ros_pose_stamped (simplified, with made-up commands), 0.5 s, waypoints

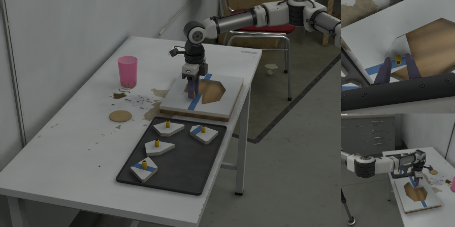R 815 69 800, 0 1 -100, 23 -97 0, 32. Base. Camera -168 1554 1701, 52 -71 -48, -81 -59 0
pose: {position: {x: 0.8152, y: 0.0692, z: 0.7997}, orientation: {x: -0.993, y: -0.115, z: -0.002, w: 0.002}}
gripper: {position: 0.0316}
base: {forward: 0.0000, left: 0.0000, turn_left: 0.000}

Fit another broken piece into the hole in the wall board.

pose: {position: {x: 0.8153, y: 0.0725, z: 0.8180}, orientation: {x: -0.992, y: -0.128, z: -0.002, w: 0.003}}
base: {forward: 0.0000, left: -0.0001, turn_left: 0.000}
